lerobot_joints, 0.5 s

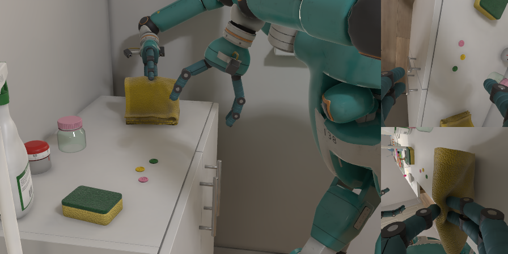R joints 113 130 -127 73 -8 87 -120, 293 -582 111, 41 73 -54, -27 -47 -84, 7, tips 0 -14 146, 12 10 147, -12 9 147. L joints 129 24 -73 103 -98 79 73, 404 -177 160, 29 -28 -91, 74 -53 40, 110, tips 0 64 146, 12 -62 147, -12 -63 147. Torso joints 386. Camera 895 457 429, -54 -75 -37, -81 58 1
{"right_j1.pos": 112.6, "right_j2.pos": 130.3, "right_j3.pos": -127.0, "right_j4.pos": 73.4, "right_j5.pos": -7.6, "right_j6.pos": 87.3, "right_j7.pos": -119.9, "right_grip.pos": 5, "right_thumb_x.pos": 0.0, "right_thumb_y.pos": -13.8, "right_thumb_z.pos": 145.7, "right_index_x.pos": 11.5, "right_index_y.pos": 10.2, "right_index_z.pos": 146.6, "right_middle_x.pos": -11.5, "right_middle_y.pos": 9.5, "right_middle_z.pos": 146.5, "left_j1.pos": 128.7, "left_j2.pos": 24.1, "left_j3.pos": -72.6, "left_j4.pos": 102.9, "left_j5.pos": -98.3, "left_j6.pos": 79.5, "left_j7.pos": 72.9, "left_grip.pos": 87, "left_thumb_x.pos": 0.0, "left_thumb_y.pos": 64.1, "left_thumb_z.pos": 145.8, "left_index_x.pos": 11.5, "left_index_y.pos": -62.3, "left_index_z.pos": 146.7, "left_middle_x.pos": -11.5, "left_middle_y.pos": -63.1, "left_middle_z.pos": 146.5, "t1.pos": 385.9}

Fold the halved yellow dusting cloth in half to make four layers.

{"right_j1.pos": 109.9, "right_j2.pos": 127.2, "right_j3.pos": -130.9, "right_j4.pos": 68.6, "right_j5.pos": -12.2, "right_j6.pos": 83.3, "right_j7.pos": -124.6, "right_grip.pos": 0, "right_thumb_x.pos": 0.0, "right_thumb_y.pos": -9.4, "right_thumb_z.pos": 144.2, "right_index_x.pos": 11.5, "right_index_y.pos": 8.2, "right_index_z.pos": 145.4, "right_middle_x.pos": -11.5, "right_middle_y.pos": 6.8, "right_middle_z.pos": 145.3, "left_j1.pos": 128.7, "left_j2.pos": 24.1, "left_j3.pos": -72.6, "left_j4.pos": 102.9, "left_j5.pos": -98.3, "left_j6.pos": 79.5, "left_j7.pos": 72.9, "left_grip.pos": 87, "left_thumb_x.pos": 0.0, "left_thumb_y.pos": 64.1, "left_thumb_z.pos": 145.8, "left_index_x.pos": 11.5, "left_index_y.pos": -62.7, "left_index_z.pos": 146.6, "left_middle_x.pos": -11.5, "left_middle_y.pos": -63.4, "left_middle_z.pos": 147.1, "t1.pos": 385.9}
